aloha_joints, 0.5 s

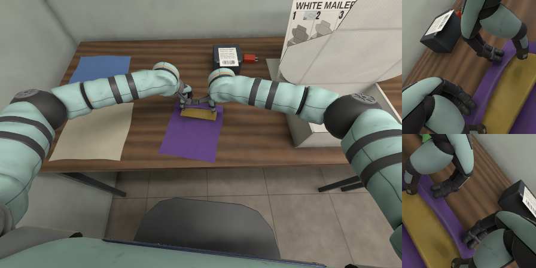R joints 73 25 -75 81 66 -81 91, 535 10 26, -15 -3 -99, 97 17 -15, 24, tips 13 21 104, 18 58 105, 4 58 105. L joints 62 44 -66 92 67 -72 67, 541 115 25, -14 5 -99, -93 32 15, 24, tips 13 -21 104, 18 -58 105, 4 -57 106. Torso joints 240. Base. Head 6 54. Camera 132 8 566, 47 6 -88, 10 -100 -1
[1.089, 0.759, -1.158, 1.606, 1.173, -1.255, 1.168, 0.30, 0.013, -0.021, 0.104, 0.018, -0.058, 0.105, 0.004, -0.057, 0.106, 1.275, 0.430, -1.312, 1.414, 1.158, -1.408, 1.594, 0.30, 0.013, 0.021, 0.104, 0.018, 0.058, 0.105, 0.004, 0.058, 0.105, 0.240, 0.000, 0.000, 0.000, 0.098, 0.949]

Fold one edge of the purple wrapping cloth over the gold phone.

[1.058, 0.797, -1.165, 1.716, 1.145, -1.299, 1.251, 0.29, 0.013, -0.020, 0.104, 0.018, -0.058, 0.105, 0.004, -0.057, 0.106, 1.256, 0.451, -1.324, 1.520, 1.146, -1.473, 1.689, 0.30, 0.013, 0.021, 0.105, 0.018, 0.057, 0.106, 0.003, 0.058, 0.105, 0.239, 0.000, 0.000, 0.000, 0.099, 0.948]
